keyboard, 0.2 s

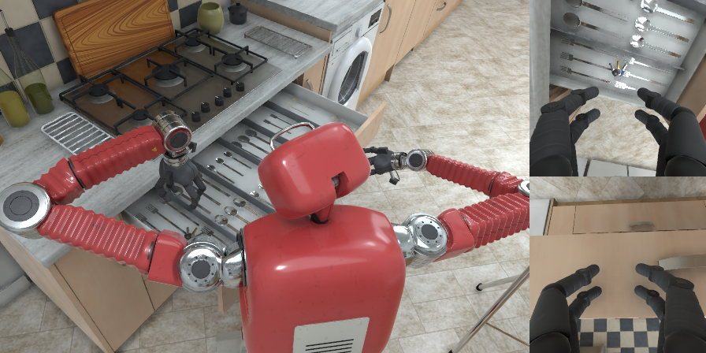R 379 943 971, -66 57 50, -60 0 -80, 51, tips 18 -33 147, 18 33 146, -18 33 146, -18 -33 146. L -184 810 671, 0 100 0, 93 0 -37, 54, tips 19 35 147, 18 -35 147, -18 -35 147, -18 35 147. Camera 1021, 4 73 68, 100 -5 0

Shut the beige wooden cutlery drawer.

R> a15 w11
